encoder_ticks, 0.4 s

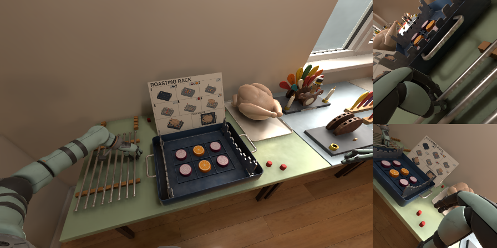R joints 16 68 10 105 124 -93 9, 441 -367 252, -5 19 -98, 77 64 9, 80, tips 12 -7 104, 17 85 105, 3 85 106. L joints 22 61 -25 77 119 -69 -49, 461 398 19, 0 0 -100, -49 87 0, 5, tips 13 -29 105, 19 -46 103, 4 -47 101. Torso joints 257. Base. Head 16 37. Camera 135 24 629, 70 22 -68, 27 -96 -3
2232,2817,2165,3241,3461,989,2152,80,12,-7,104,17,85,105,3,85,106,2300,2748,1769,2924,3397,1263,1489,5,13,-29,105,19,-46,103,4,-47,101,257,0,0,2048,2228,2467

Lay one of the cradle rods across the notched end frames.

2231,2817,2166,3241,3461,989,2152,80,12,-7,105,17,85,105,3,85,106,2301,2776,1774,2960,3409,1255,1522,0,14,-42,101,18,-40,100,4,-42,99,257,0,0,2048,2227,2467
